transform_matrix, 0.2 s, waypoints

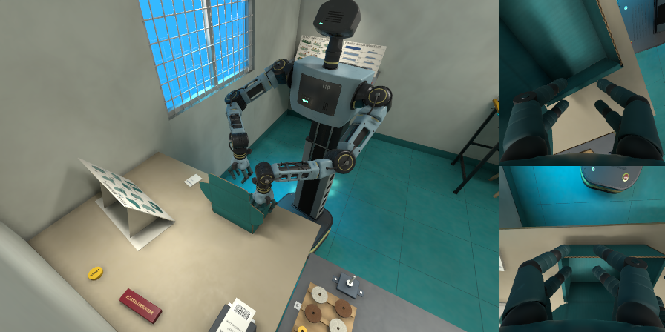R 476 -135 924, 1 0 -100, -20 98 -1, 31, tips 19 -24 131, 19 24 131, -19 24 130, -19 -24 131. L 533 62 899, 0 0 -100, -94 34 0, 41, tips 18 29 131, 19 -28 131, -19 -29 131, -19 28 131. Base. Camera 1019 455 1711, -53 -52 -67, -70 72 0
right matrix: -0.980 -0.200 0.009 0.476 -0.200 0.980 -0.004 -0.135 -0.008 -0.006 -1.000 0.924; gripper: 0.031; thumb: 0.019 -0.024 0.131; index: 0.019 0.024 0.131; middle: -0.019 0.024 0.130; ring: -0.019 -0.024 0.131
left matrix: -0.337 -0.941 -0.004 0.533 -0.941 0.337 -0.001 0.062 0.002 0.004 -1.000 0.899; gripper: 0.041; thumb: 0.018 0.029 0.131; index: 0.019 -0.028 0.131; middle: -0.019 -0.029 0.131; ring: -0.019 0.028 0.131
base: 0.000 0.000 0.000

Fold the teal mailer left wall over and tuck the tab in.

right matrix: -0.980 -0.200 0.008 0.476 -0.200 0.980 -0.005 -0.135 -0.007 -0.006 -1.000 0.924; thumb: 0.019 -0.023 0.131
left matrix: 0.075 -0.997 -0.005 0.532 -0.997 -0.075 -0.002 0.066 0.001 0.005 -1.000 0.900; gripper: 0.045; thumb: 0.018 0.030 0.131; index: 0.019 -0.031 0.131; middle: -0.019 -0.031 0.131; ring: -0.019 0.031 0.131
